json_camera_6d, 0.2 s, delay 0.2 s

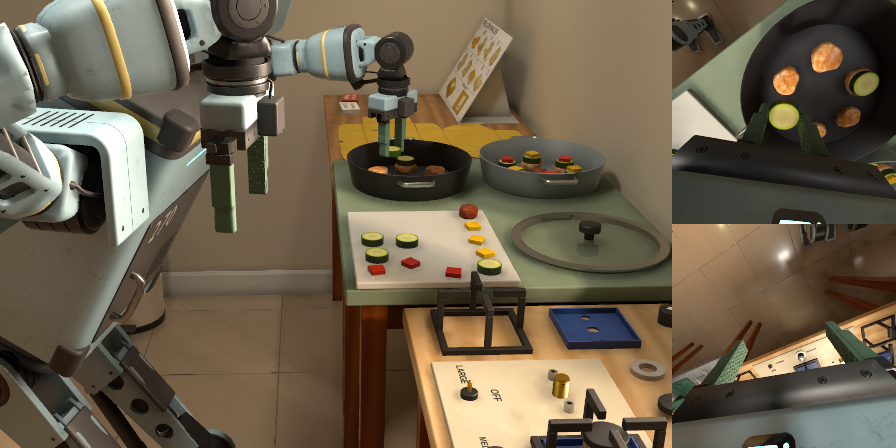R -100 -25 938, 0 93 36, 19 -36 91, 110. L 119 -162 1869, 0 93 36, 66 -27 70, 40. Base. Camera 629, 0 -93 -36
{"right": {"position": [-0.100, -0.025, 0.938], "rotation": [-0.982, -0.068, 0.178, 0.191, -0.359, 0.914], "gripper": 0.110}, "left": {"position": [0.119, -0.162, 1.869], "rotation": [-0.750, -0.239, 0.617, 0.662, -0.269, 0.700], "gripper": 0.040}, "base": [0.000, 0.000, 0.000]}

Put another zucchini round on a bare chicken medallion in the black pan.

{"right": {"position": [-0.100, -0.025, 0.938], "rotation": [-0.982, -0.068, 0.178, 0.191, -0.358, 0.914], "gripper": 0.110}, "left": {"position": [0.099, -0.185, 1.946], "rotation": [-0.750, -0.241, 0.615, 0.661, -0.272, 0.699], "gripper": 0.039}, "base": [0.000, 0.000, 0.000]}
